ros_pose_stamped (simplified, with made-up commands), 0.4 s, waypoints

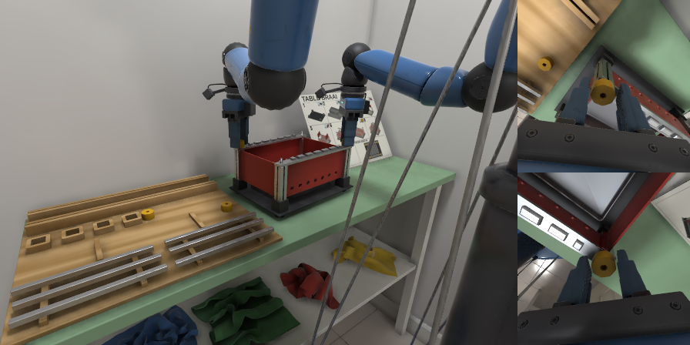R 432 -109 160, 0 0 -100, 92 -39 0, 37. L 508 198 159, 0 0 -100, 74 -67 0, 37. Base. Camera -263 379 362, 89 -28 -35, -30 -95 0
right_pose: {position: {x: 0.4317, y: -0.1089, z: 0.1602}, orientation: {x: -0.833, y: -0.553, z: 0.000, w: 0.002}}
right_gripper: {position: 0.0366}
left_pose: {position: {x: 0.5083, y: 0.1979, z: 0.1592}, orientation: {x: 0.915, y: 0.404, z: 0.000, w: 0.000}}
left_gripper: {position: 0.0374}
base: {forward: 0.0000, left: 0.0000, turn_left: 0.000}

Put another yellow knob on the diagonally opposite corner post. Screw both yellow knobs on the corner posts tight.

right_pose: {position: {x: 0.4321, y: -0.1089, z: 0.1595}, orientation: {x: -0.515, y: -0.857, z: 0.001, w: 0.002}}
left_pose: {position: {x: 0.5077, y: 0.1975, z: 0.1596}, orientation: {x: 0.653, y: 0.757, z: 0.000, w: 0.001}}
base: {forward: 0.0000, left: -0.0001, turn_left: 0.000}
